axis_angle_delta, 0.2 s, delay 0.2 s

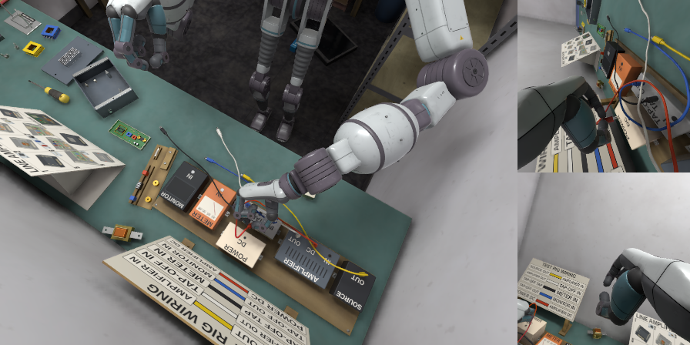R 683 -99 1234, 61 30 -73, 78 -5 63, 5, tips 24 40 133, 26 77 135, 9 54 93. L 857 192 957, 76 4 -65, 1 100 8, 1, tips 24 -39 135, 28 -65 136, 9 -56 79. Base. Camera 932 239 1650, -31 -11 -94, -40 92 3

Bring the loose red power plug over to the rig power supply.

right position: 0.0 0.0 0.0; rotation: 0.64 -0.11 0.76 0.1; gripper: 0.5; thumb: 0.0 0.0 0.0; index: 0.0 0.1 0.0; middle: 0.0 0.0 -0.1
left position: 2.4 0.5 -0.9; rotation: 0.50 -0.72 -0.48 3.8; gripper: 0.0; thumb: 0.2 -0.9 -0.4; index: 0.1 0.7 -0.4; middle: 0.0 0.0 0.0
base: 0.0 0.0 0.0
